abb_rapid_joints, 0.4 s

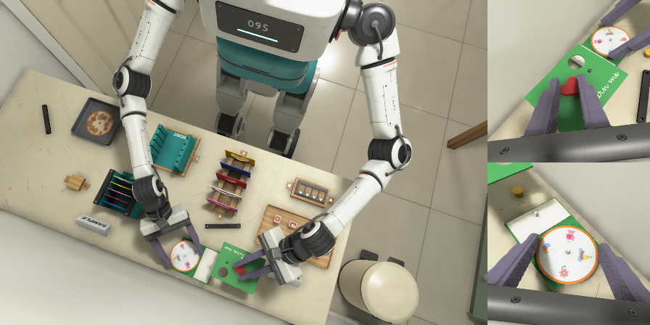R joints 54 16 -58 60 -121 43 -12, 695 -31 824, 53 48 -70, 67 -74 0, 89. L joints 52 34 -48 76 -108 54 -23, 671 146 901, 51 -52 -68, -72 -69 0, 26. Torso joints 371. Base. Camera 614 129 1789, -26 -9 -96, -33 94 0
T_ROB_R: MoveAbsJ [54.1,16.0,-57.6,59.6,-121.2,43.2,-11.6], vmax, fine, tool0;
T_ROB_R: g_MoveTo 89.4;
T_ROB_L: MoveAbsJ [52.3,34.4,-47.6,76.0,-107.6,54.3,-23.0], vmax, fine, tool0;
T_ROB_L: g_MoveTo 26.1;
Set_torso [371.4];
Set_base [0.0,0.0,0.0];

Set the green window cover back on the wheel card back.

T_ROB_R: MoveAbsJ [54.4,16.5,-57.5,60.9,-121.3,44.0,-11.0], vmax, fine, tool0;
T_ROB_R: g_MoveTo 99.4;
T_ROB_L: g_MoveTo 16.1;
